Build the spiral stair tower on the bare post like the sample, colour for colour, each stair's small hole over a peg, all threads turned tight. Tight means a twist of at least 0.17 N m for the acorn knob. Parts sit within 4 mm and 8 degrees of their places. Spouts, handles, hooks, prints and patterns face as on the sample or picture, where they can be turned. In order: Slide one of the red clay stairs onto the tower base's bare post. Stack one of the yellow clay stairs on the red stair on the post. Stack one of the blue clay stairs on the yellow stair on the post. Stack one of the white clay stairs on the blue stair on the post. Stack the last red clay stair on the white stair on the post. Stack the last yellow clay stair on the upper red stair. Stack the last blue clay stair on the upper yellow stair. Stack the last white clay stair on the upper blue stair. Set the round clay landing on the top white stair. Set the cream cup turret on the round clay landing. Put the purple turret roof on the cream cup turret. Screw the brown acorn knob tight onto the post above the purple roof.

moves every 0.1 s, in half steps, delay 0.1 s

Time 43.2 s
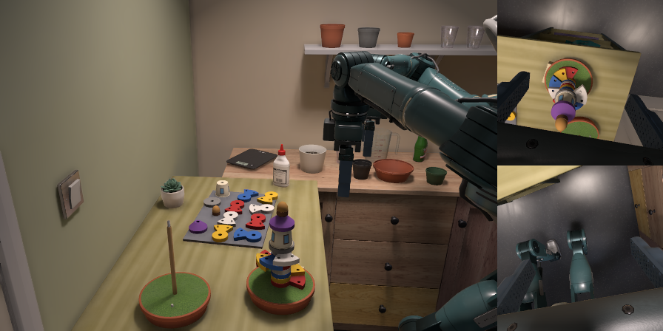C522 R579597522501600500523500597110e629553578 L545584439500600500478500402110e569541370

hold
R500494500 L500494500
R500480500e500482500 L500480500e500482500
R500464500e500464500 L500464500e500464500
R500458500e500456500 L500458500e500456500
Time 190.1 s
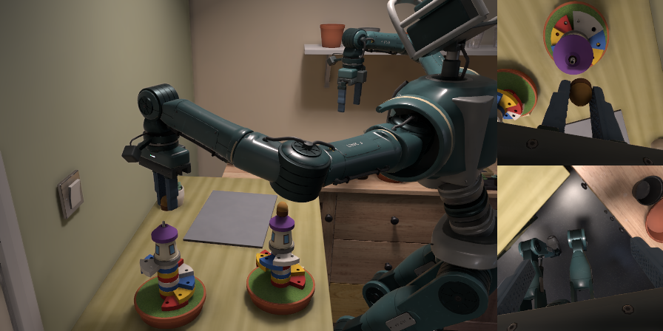C522 R583587593501600500560500580110e651543624 L457600446500600500427500568023e519564410

hold
L498504486500488500500
L495504473501474502500
L494504465501466502500
L495504473500460500500
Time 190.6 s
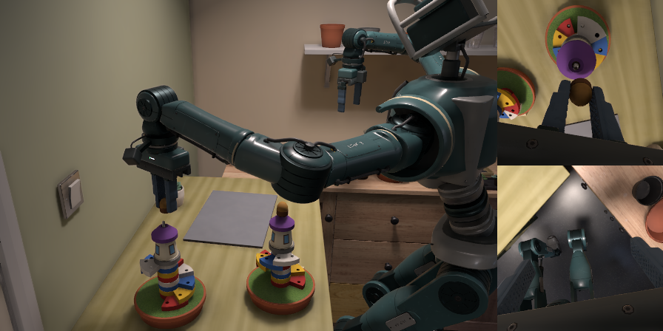C522 R583587593501600500560500580110e651543623 L456600442500600500419500559023e520565409

L497504484500442500500
L499502496500424500500
L500500500500414500500
L500498500502408499500
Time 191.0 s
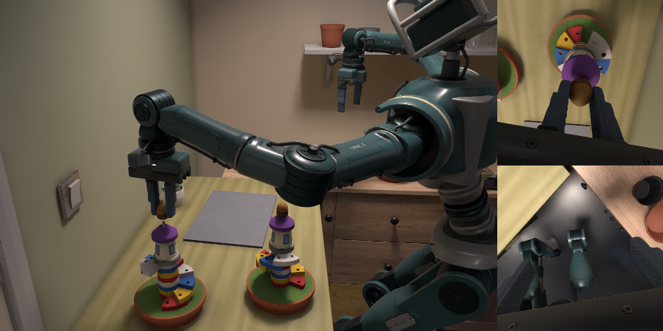C522 R583587593501600500560500580110e651543624 L456601439500600500403500524023e521565408

L500500500502406499500e501494502
L500500500500408500500
L500498503500420500500
L501500502500438500500
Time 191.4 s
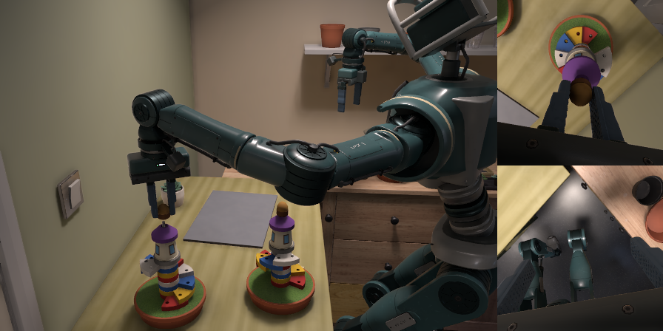C522 R583587593501600500560500580110e651543623 L456601439500600500409500458023e521565408

L500500500500466500500
L500500500500488500500
L500500500
hold
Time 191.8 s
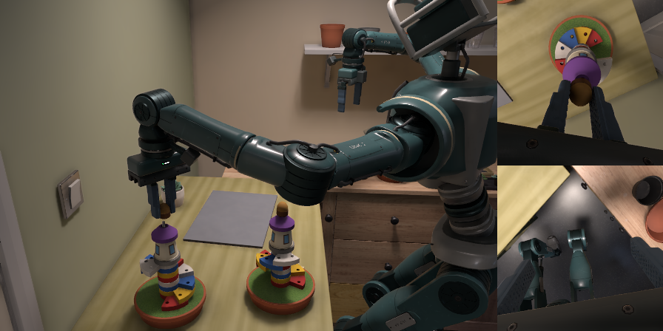C522 R583587593501600500560500580110e651543623 L456601440500600500425500434023e521565408

hold
L499504498
L496510498
L496510498
L498508501
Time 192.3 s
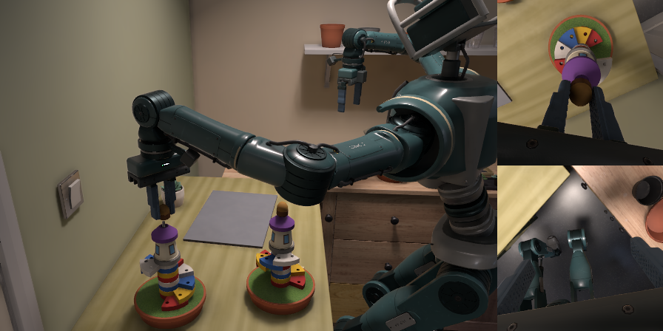C522 R583587593501600500560500580110e651543624 L455602439500600500425500433023e521565408

L500508500
L500510500
L500510500
L500510500
